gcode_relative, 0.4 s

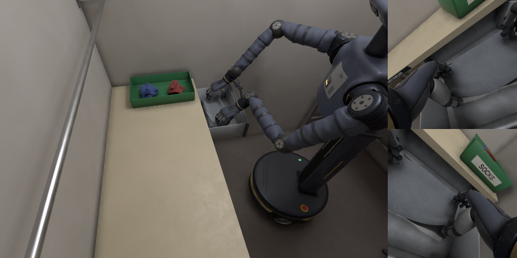R 638 -209 732, 6 1 -100, 90 44 6, 74, tips 15 3 124, 21 91 125, 4 91 125, -13 91 122, -28 93 108. L 550 -32 731, 9 -7 -99, -90 -43 -5, 73, tips 15 -2 124, 21 -91 125, 5 -91 125, -13 -91 122, -28 -92 108. Base. Camera 521 836 1636, 16 -63 -76, -97 -25 0

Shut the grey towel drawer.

T1 G91 G1 X-1.7 Y-0.6 Z30.0 A1.0 B-1.7 C0.0 S73.9
T2 G91 G1 X-1.2 Y-0.3 Z30.1 A0.6 B-1.4 C0.0 S73.2
